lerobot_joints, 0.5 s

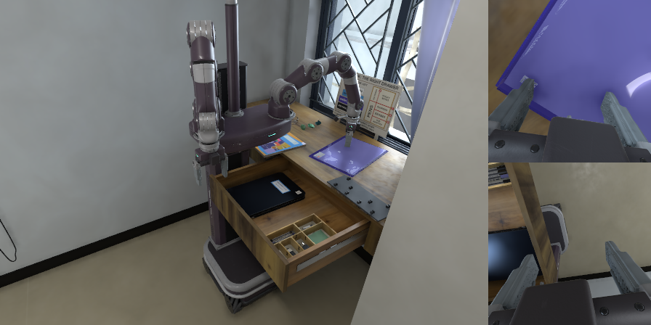R joints 24 -4 29 135 0 19 -24, 255 -276 1065, 1 0 -100, 0 -100 0, 94. L joints 83 59 11 84 0 26 -42, 118 634 899, 0 0 -100, 65 -76 0, 94. Torso joints 822. Base. Camera 1085 -637 1696, -72 44 -54, 52 85 -1
{"right_j1.pos": 24.2, "right_j2.pos": -3.9, "right_j3.pos": 29.1, "right_j4.pos": 135.2, "right_j5.pos": -0.1, "right_j6.pos": 19.0, "right_j7.pos": -24.1, "right_grip.pos": 100, "left_j1.pos": 82.7, "left_j2.pos": 58.9, "left_j3.pos": 11.1, "left_j4.pos": 83.6, "left_j5.pos": 0.2, "left_j6.pos": 26.3, "left_j7.pos": -42.3, "left_grip.pos": 100, "t1.pos": 821.8, "forward.pos": 0.0, "left.pos": 0.0, "turn_left.pos": 0.0}

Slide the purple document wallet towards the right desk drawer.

{"right_j1.pos": 24.1, "right_j2.pos": -3.9, "right_j3.pos": 29.0, "right_j4.pos": 135.2, "right_j5.pos": -0.1, "right_j6.pos": 19.1, "right_j7.pos": -24.0, "right_grip.pos": 100, "left_j1.pos": 86.3, "left_j2.pos": 51.1, "left_j3.pos": 17.4, "left_j4.pos": 96.1, "left_j5.pos": 0.6, "left_j6.pos": 15.6, "left_j7.pos": -60.9, "left_grip.pos": 100, "t1.pos": 821.4, "forward.pos": 0.1, "left.pos": 0.0, "turn_left.pos": 0.0}
